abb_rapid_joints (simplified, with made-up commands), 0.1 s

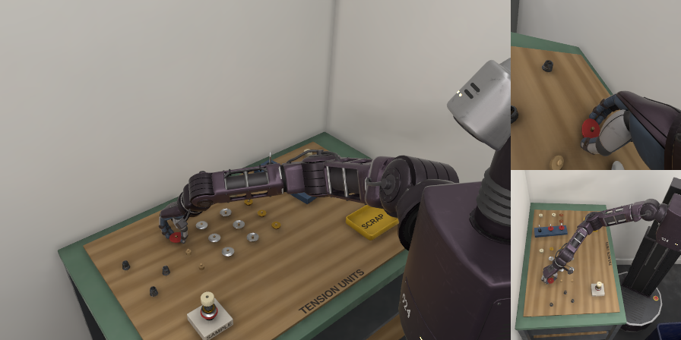R joints 18 59 -19 77 35 -57 46, 489 -508 25, 0 0 -100, 78 -63 0, 31, tips 13 16 105, 20 59 106, 5 60 105, -8 34 56, -18 33 50. Torso joints 730. Base. Camera 377 370 837, -9 -81 -58, -99 12 -2
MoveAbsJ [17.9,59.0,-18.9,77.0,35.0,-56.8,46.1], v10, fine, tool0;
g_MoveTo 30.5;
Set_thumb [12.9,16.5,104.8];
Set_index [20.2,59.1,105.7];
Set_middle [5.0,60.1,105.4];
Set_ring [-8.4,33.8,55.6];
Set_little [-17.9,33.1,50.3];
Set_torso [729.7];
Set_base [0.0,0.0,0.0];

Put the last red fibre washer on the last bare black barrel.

g_MoveTo 13.7;
Set_thumb [13.9,31.2,101.3];
Set_index [19.2,52.0,103.7];
Set_middle [5.0,54.0,103.4];
Set_ring [-8.4,33.8,52.7];
Set_little [-17.9,33.1,48.8];
Set_base [-0.1,-0.1,0.0];
